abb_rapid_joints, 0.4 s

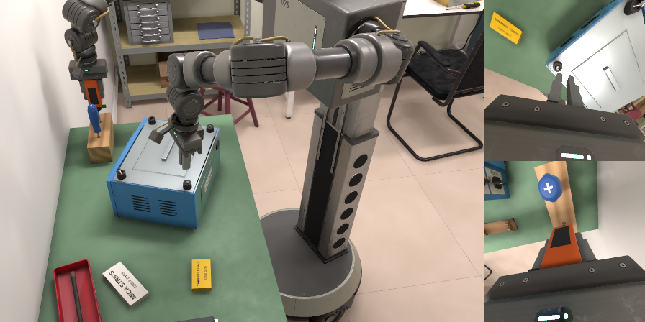R joints 97 37 -123 65 -66 17 49, 616 -434 182, 1 0 -100, 94 -34 1, 42. L joints 105 9 -117 101 -60 8 -1, 510 64 229, 4 -7 -100, -4 -100 6, 10. Torso joints 837. Base. Camera 838 907 1040, -38 -64 -67, -87 50 2
T_ROB_R: MoveAbsJ [97.3,37.2,-122.6,64.7,-66.0,16.5,49.4], vmax, fine, tool0;
T_ROB_R: g_MoveTo 41.9;
T_ROB_L: MoveAbsJ [105.3,9.1,-116.6,100.8,-59.9,7.9,-0.8], vmax, fine, tool0;
T_ROB_L: g_MoveTo 10.4;
Set_torso [836.9];
Set_base [0.0,0.0,0.0];

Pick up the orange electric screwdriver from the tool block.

T_ROB_R: MoveAbsJ [109.3,37.4,-122.5,66.9,-76.3,21.4,47.8], vmax, fine, tool0;
T_ROB_R: g_MoveTo 31.9;
T_ROB_L: MoveAbsJ [108.0,15.3,-110.7,115.8,-52.4,-6.6,8.6], vmax, fine, tool0;
T_ROB_L: g_MoveTo 0.0;
Set_torso [834.8];
Set_base [-0.1,0.0,0.0];
